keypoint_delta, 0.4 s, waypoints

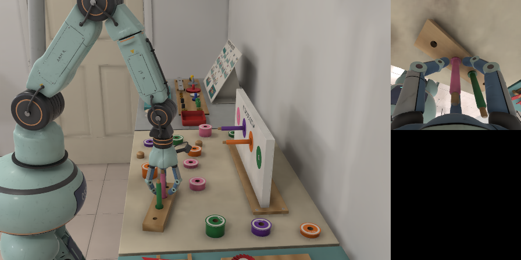R -93 675 1152, -1 100 0, 8 1 -100, 30, tips 0 -23 146, 20 12 147, -20 12 147. Base. Camera 729, 0 38 92, 100 -1 0

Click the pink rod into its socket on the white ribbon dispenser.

R500500500501500483499500517t500508501i491495500m508496500 B500500500
